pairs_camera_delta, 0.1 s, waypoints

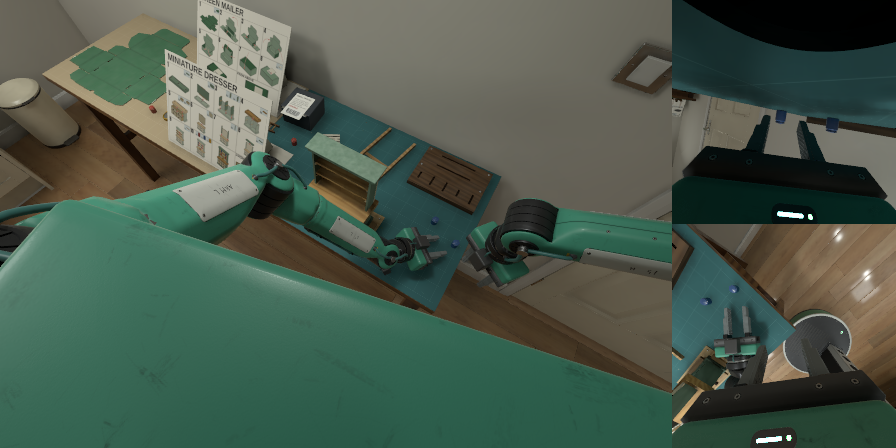R 305 100 672, 0 46 89, 37 83 -42, 50. L 297 65 897, 87 -4 50, -29 -85 44, 40. Base. Camera 851, 0 -47 -89

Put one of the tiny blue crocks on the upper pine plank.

R: position x=+0 y=+0 z=+0 | L: position x=+41 y=-4 z=+11 rotation rx=+0.0 ry=+0.0 rz=+0.0 | base forward=-1 left=+0 turn_left=+0.0
